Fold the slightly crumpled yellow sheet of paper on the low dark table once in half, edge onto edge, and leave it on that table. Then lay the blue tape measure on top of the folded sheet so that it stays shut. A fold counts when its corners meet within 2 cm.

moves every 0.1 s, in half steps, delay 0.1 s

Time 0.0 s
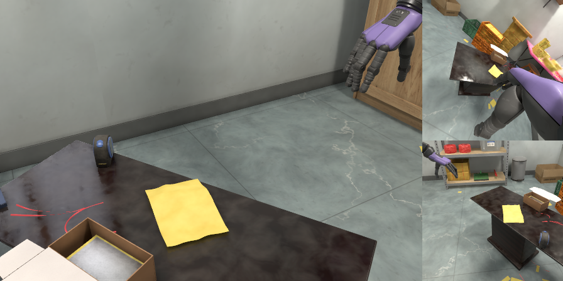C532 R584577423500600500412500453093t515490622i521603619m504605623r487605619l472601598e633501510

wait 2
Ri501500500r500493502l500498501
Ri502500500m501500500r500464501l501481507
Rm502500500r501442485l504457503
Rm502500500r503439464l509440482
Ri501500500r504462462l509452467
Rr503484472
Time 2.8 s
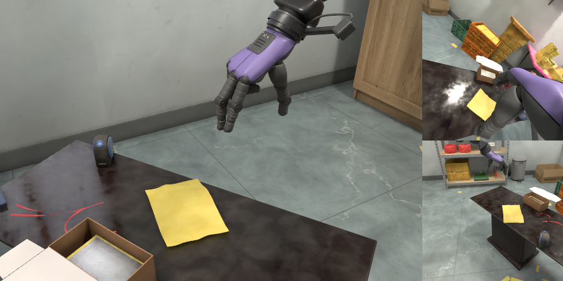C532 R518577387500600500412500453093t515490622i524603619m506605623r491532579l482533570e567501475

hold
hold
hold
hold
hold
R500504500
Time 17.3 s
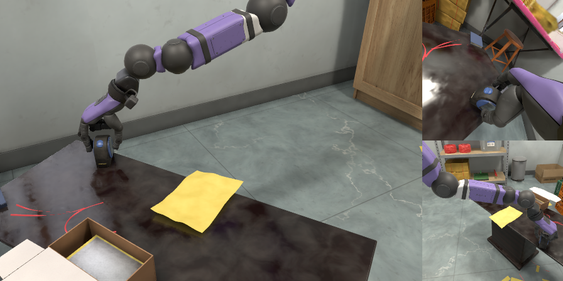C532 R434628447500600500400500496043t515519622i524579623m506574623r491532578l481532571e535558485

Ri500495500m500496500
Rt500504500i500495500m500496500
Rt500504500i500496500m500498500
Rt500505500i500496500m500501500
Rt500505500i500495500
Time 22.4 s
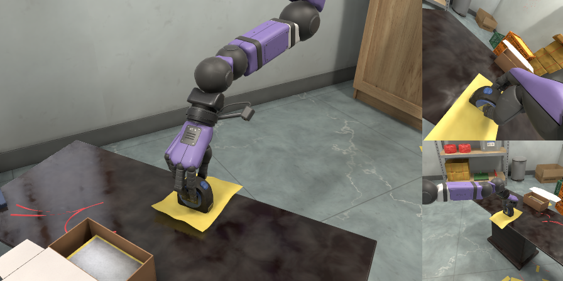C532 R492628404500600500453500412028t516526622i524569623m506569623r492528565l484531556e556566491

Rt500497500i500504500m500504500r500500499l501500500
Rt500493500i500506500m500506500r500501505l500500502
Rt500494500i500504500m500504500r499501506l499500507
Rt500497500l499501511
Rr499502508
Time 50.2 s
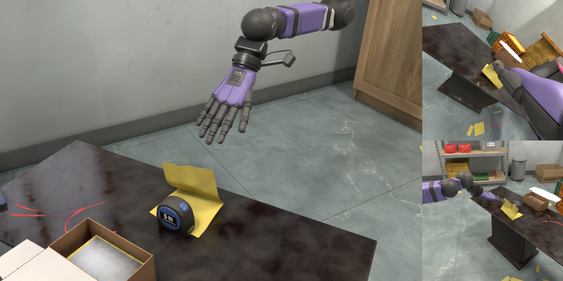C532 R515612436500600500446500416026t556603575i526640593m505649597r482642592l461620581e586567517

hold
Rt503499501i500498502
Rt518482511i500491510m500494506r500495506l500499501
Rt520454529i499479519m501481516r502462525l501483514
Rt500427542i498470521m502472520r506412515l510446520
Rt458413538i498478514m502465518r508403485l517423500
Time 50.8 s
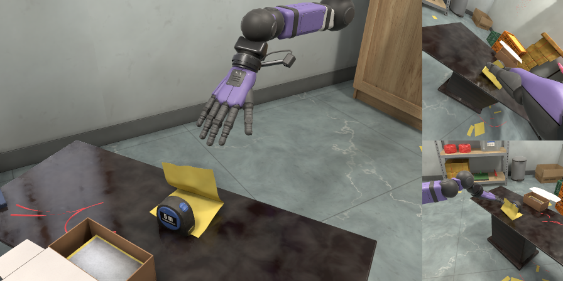C532 R515612435500600500446500416035t572586586i526631603m505642604r483632602l461616586e586567517

Rt446430521i498484508m501473511r507430462l518433475
Rt457459505i499492504r504472468
Rt478482497l510492484
Rt490491497r500499495l502498495
R491496484t495504498i500492503m500491500r500499497l501499497
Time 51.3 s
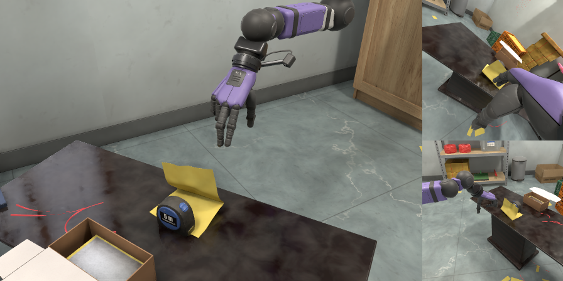C532 R515612435500600500446500416093t520495624i524604619m506606623r491532581l481533574e586567517

R470492458500498500500t497510499i500489503m500488500
R454486436i500489503m500489500
R446484426t499510500i500490502m500489500
R450486428t500511500i500490501m500489500l501500500
R452488432t500510500i500487501m500488500
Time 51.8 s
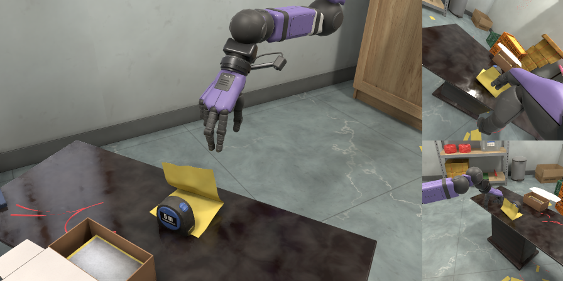C532 R508610424500600500447500415074t515503622i524591623m506592623r491531578l481532571e575569509

R450486431500498500500t500508500i500488500m500488500
R450486428t500506500i500497500m500495500
R451486429t500505500i500500499m500496500
R453488430t500502500i500498500
R454494433t500503499i500492500m500493499r500499498l501500499
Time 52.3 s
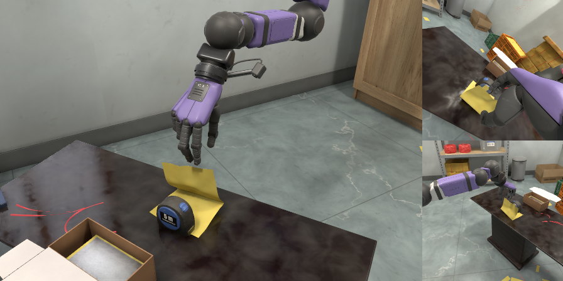C532 R495606406500600500448500415048t515516622i524579623m506578623r491531578l482532571e559567494

R455502434500498500500t500500499i500497500m500499499r499500500l501500500
R463508444t500502499i500498499m500498499r499500500
R475508459t500501500i500502500m500502500r500500501
R488506478i500502500
R496504492
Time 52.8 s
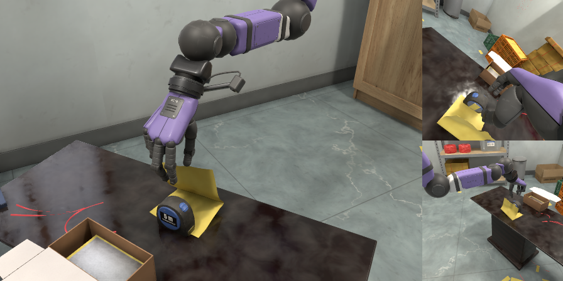C532 R485607391501600500449501414041t515518621i524574623m506575622r491531578l482532570e548562481

Rr500500499
hold
hold
R497528493m500501500
R493556488
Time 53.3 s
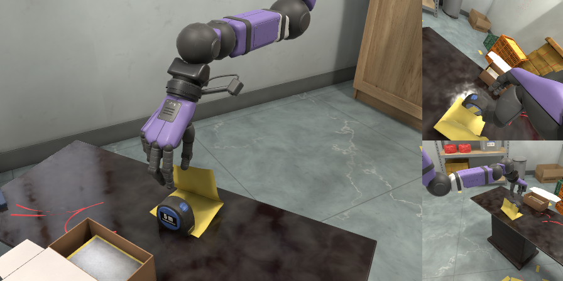C532 R484607390500600500449500414042t515519622i524576623m506576622r491531578l482532570e547561480

R493568488
R494560491t500501500
R497552493t500506499i500498500m500498500r500500498l501500499
R499542497t500501500i500499500m500499500r500500499l500501500
R501528498t500504500i500498500m500498500
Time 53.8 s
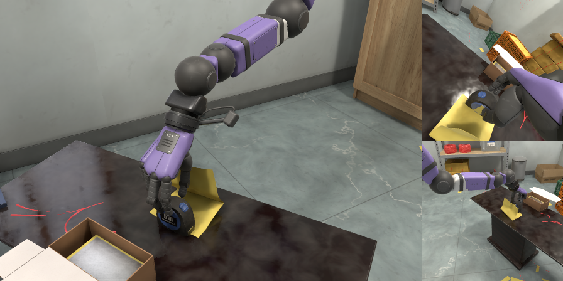C532 R483623388501600500449501414039t515521621i524575623m506576622r491531578l482532570e546560477

R500518500t500498500i500500501m500500501l500500501
R500508500i500500501
Rt500498500i500501500
Ri500500499
Rt500503500i500490499m500494499
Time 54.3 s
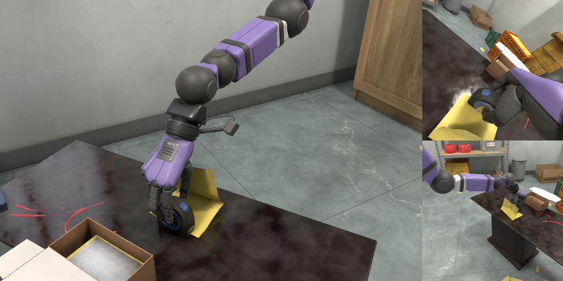C532 R483626387500600500449500414040t515520621i524575623m506575623r491531578l481532570e545559477

Rt500504501i500493500
Rm500494499
Rt500504500i500501500m500495500
Rt500499500
Rt500501499i500498499m500501500
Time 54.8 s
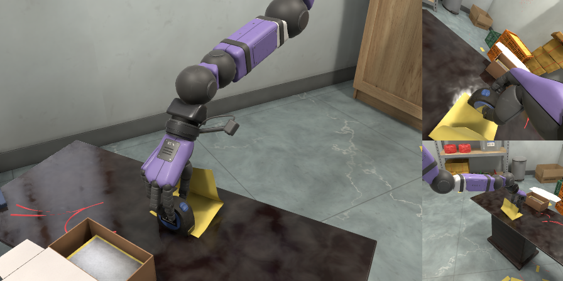C532 R483626388500600500448500414030t515523622i524569623m506568623r491531578l481532570e546560477

Rt501514496i499491499m500495498r500499498l501500499
Rt503528490i498485497m499488495r500499496l502499496
Rt504536485i498480495m499483493
Rt504534485r500499496l502500496
Ri497480494m499483493r500499496l502500496
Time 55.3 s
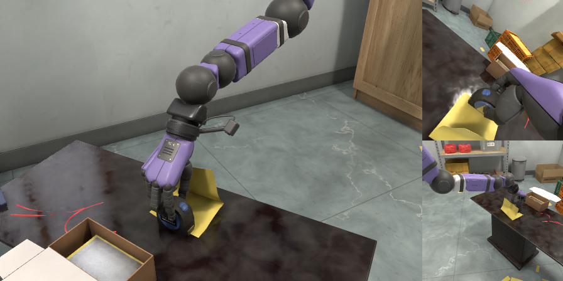C532 R483626388500600500449500414026t515526621i524567623m506567622r492530575l483531567e546560477

Rt505534485i497480494r500499496l501500496
Rr500499496l501499496
Rr500499496l501499496
Rr500499496
Rr500499496l500500498
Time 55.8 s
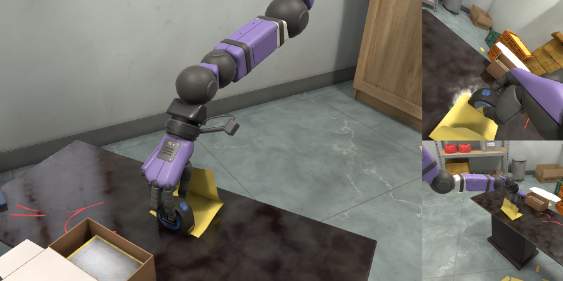C532 R483626388500600500449500414026t515526622i524567623m506567622r492529569l484530560e546560477

R497500501r500500496l500501498
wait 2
Rr500500497
hold
R500484500
R498452499
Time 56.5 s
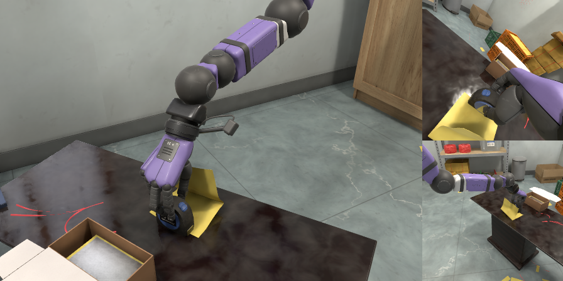C532 R483626388500600500449500414026t515526622i524567623m506567622r492528565l483531557e545559477

R498424496
R498408496
R501410503499500502500
R504418515
R515436532496500502500
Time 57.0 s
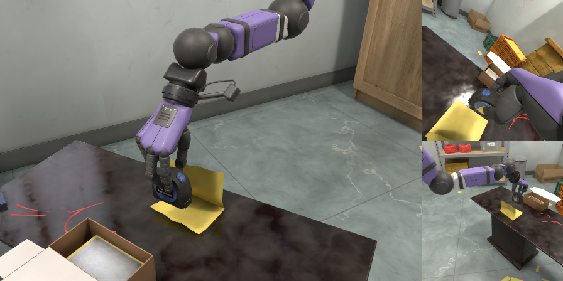C532 R483606388499600500448499414026t515526622i524567623m506567622r492528565l483531557e546560478

R523456552492502504500
R530478566489502505500
R535490574489502505500
R528492562491502506500
R520494545492502504500
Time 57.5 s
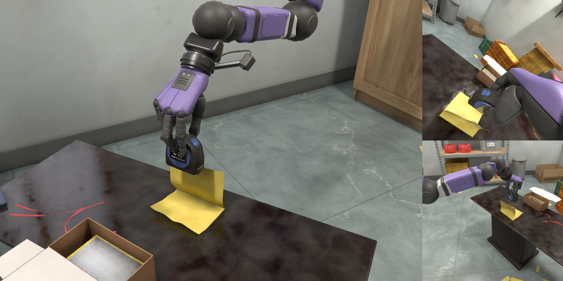C532 R489598402495600492447491415026t515526622i524567623m506567622r492528565l483531557e555566490

R510496524496500502500
R503498509
hold
hold
hold
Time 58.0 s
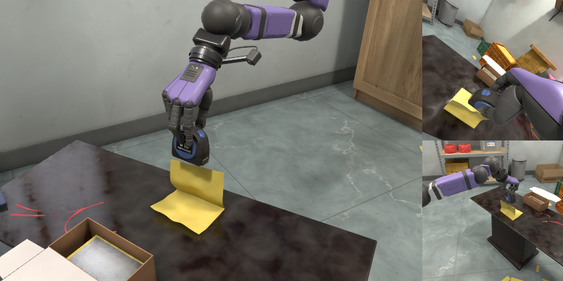C532 R491598407494599490447488416026t515526622i524567623m506567622r492528565l483531557e560567497

hold
R508510513492500504500
R515522524483500511500
R518532527483500511500
R507528512488500507500
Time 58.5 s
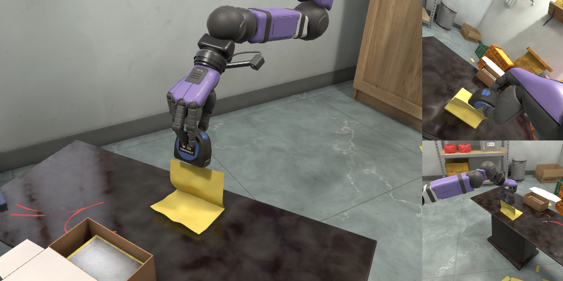C532 R493601410489598483448480417026t515526622i524567623m506567622r492528565l483531557e565568501

R489518488
R481514475500500500500t506534485i497479494
R482514469507500497500
R482514466512500493500
R480514465516500491500
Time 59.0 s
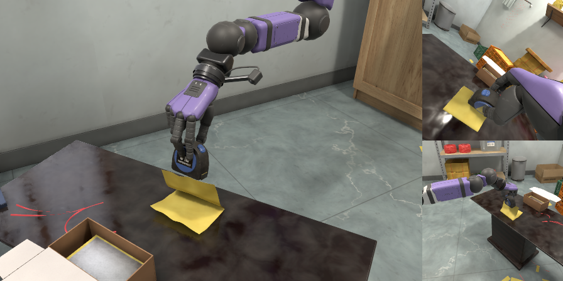C532 R491606406489598482448479417026t515525622i524567623m506566622r492528565l483531557e565568501

R476518467519500489500
R483524472519500489500
R485526476517500489500
R490530479513500492500
R492532483508500496500m500485494
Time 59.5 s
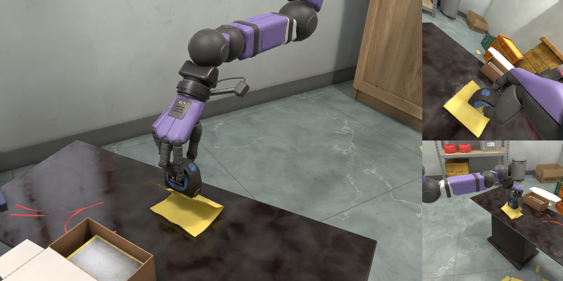C532 R486613399499600498447497415026t515525622i524567623m506566622r492528565l483531557e554565489

R496534485504500498500
R496536488
R497534491
R498528492
R499522494
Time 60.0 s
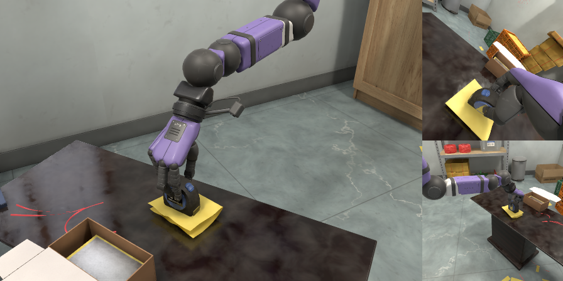C532 R485622396500600500447500415026t515526622i524567623m507566622r492528565l483531557e551563484

R501518496
R499512497
R498508499t503527490i497484496m499488496
Rt501509498i499495499m500496499r500500499
R500500500t500499500i500501500m500501500r500500501
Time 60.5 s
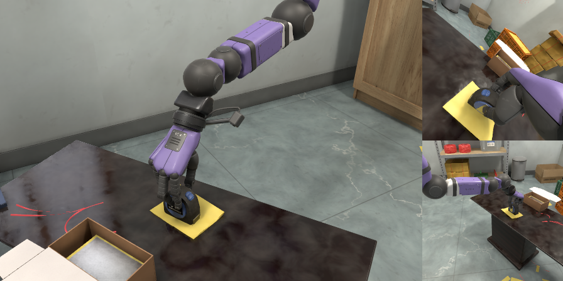C532 R485626395500600500447500415026t515525622i524567623m507567623r492528565l483531557e550563483

Rt500498500i501502500m500502500r499500500
Rt500497500i500503500m500503500r500500499
Rt500497500i500504500m500504500r500500499
Rt500494500i500507500m500507500r500500503l500500506
Rt500496500r500500505l499500505
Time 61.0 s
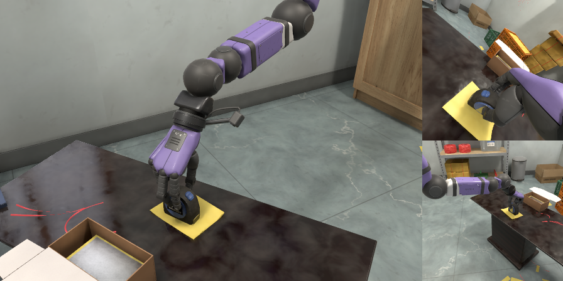C532 R485625395500600500447500415035t515521622i524572623m507571623r492528565l483531557e550563483

Rt500498500r499502508l499501509
Rt500501500r499502506l500501506
Ri499500500r500501503
Rr500501503l500501502
Rr500501503l500501502
Rl500501502
Rl500500504
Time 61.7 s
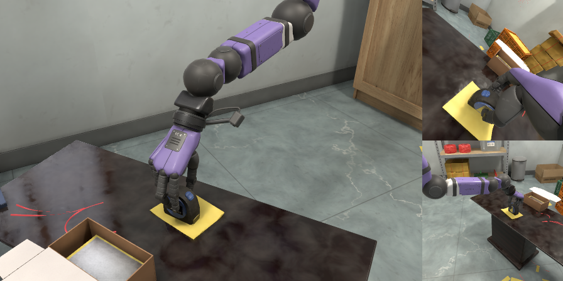C532 R485625395500600500447500415042t515519622i523576623m507576623r492531577l482532567e550563483

R500494500t500497500i500503500m500503500l500500503
R501470503
R504446508m500503500
R515438524t500497500i500503500m500503500
R529448543t500496500i500504500m500504500
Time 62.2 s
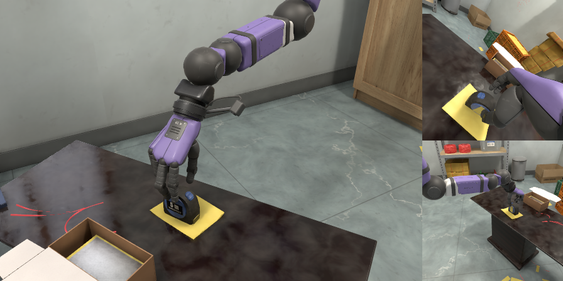C532 R486618396500600500447500415047t515516622i523579623m507579623r492531578l482532570e551563484

R543466565
R553480579
R559494585
R563502586
R563506586
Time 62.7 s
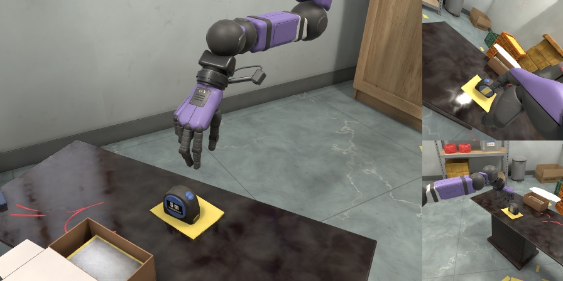C532 R498612414500600500447500415055t515513622i523583623m507583623r492531578l482532570e563568498

R561506584
R559506581
R556506574
R543504558
R528504538
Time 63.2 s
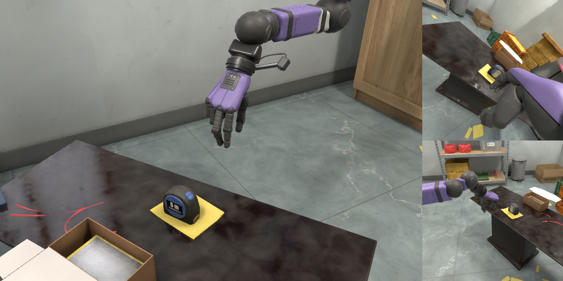C532 R513613435500600500447500415055t515513622i523583623m507583623r492531578l482532570e583568515

R511502517
R504500505
hold
hold
hold
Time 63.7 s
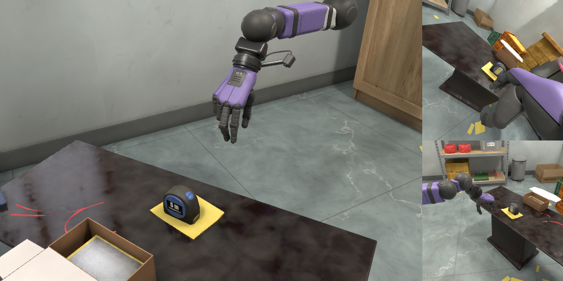C532 R516613438500600500447500415055t515513622i523583623m507583623r492531578l482532570e588567518

hold
hold
hold
hold
hold
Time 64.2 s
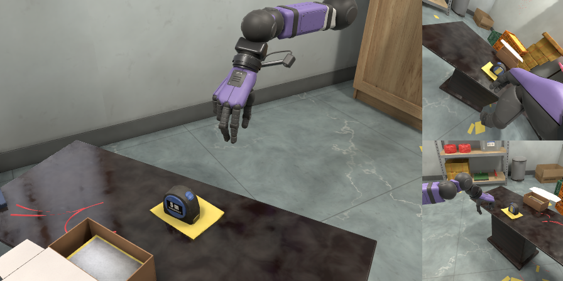C532 R516613438500600500447500415055t515513622i523583623m507583623r492531578l482532570e588567518

done
